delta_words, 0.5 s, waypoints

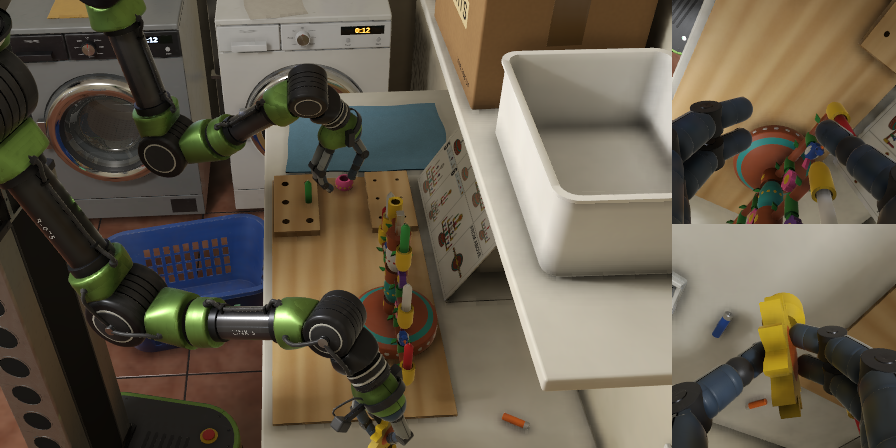R 71 1061 723, 12 99 11, -71 0 71, 11, tips 0 -15 146, 12 12 146, -12 14 146. L 3 987 1268, -2 100 -1, 85 2 53, 42, tips 0 30 145, 12 -29 147, -12 -29 146. Base. Camera 1233, 0 66 75, 100 0 0

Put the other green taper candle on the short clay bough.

R right 0 close 11t500520492i500483492m500480490 L left 58 down 114 away 166 ccw 7 close 1t500500500i500500500m500500500 B500500500
